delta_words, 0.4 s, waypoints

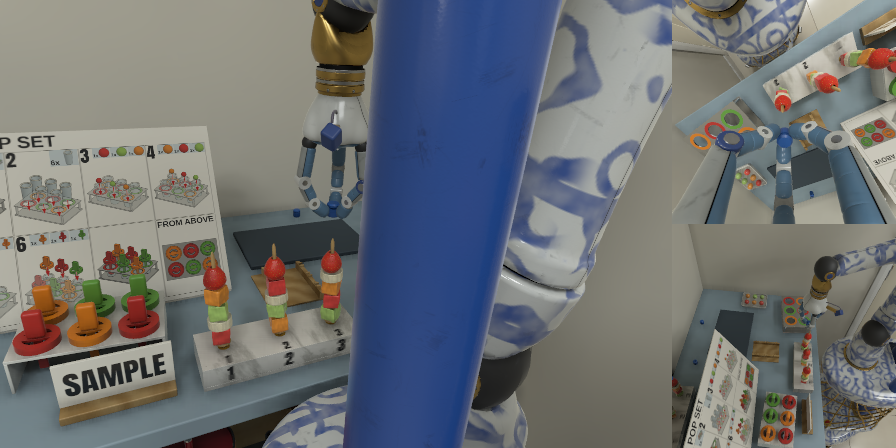R 8 219 572, 0 100 2, -82 -1 57, 13, tips 0 -13 147, 13 8 146, -13 7 146. Base. Camera 438, 2 40 92, 100 -5 0

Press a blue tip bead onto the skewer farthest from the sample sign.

R down 4 near 11 tipnear 1 ccw 1 close 13t500505498i495497497m506497497
